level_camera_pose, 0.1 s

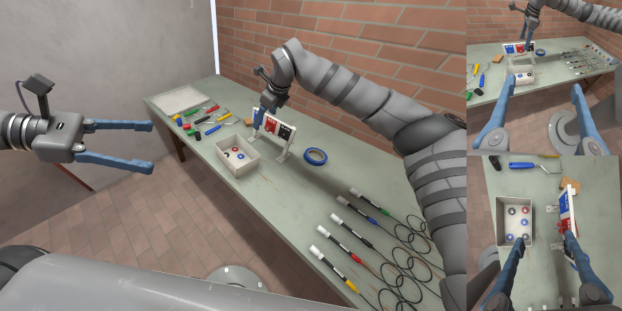R 126 364 535, -6 93 37, 70 -23 68, 91. L -202 255 266, 83 46 31, 32 7 -95, 124. Camera 625, 0 74 67, 100 0 0
R531591384494593537570477568091 L449564316583546531532507405124

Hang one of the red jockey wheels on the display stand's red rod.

R530590383494593537570477568124
